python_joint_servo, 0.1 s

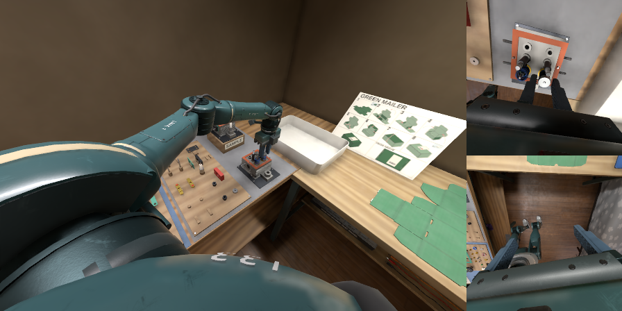R joints -13 131 40 98 -46 102 -148, 367 -310 493, 0 0 -100, 0 -100 0, 110. L joints 83 28 -99 48 -86 77 95, 613 272 106, 0 0 -100, 97 -26 0, 29. Torso joints 475. Base. Head 38 42. Camera 95 52 580, 58 46 -67, 62 -79 0
right.servo_j([-0.228, 2.294, 0.697, 1.706, -0.805, 1.777, -2.577])
right.gripper.move(0.110)
left.servo_j([1.448, 0.482, -1.729, 0.836, -1.508, 1.337, 1.662])
left.gripper.move(0.029)
torso.move(0.475)
base.move(0.000, 0.000, 0.000)
head.move(0.664, 0.734)

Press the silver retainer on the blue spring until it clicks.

left.servo_j([1.451, 0.484, -1.728, 0.841, -1.508, 1.339, 1.664])
left.gripper.move(0.038)
head.move(0.662, 0.733)
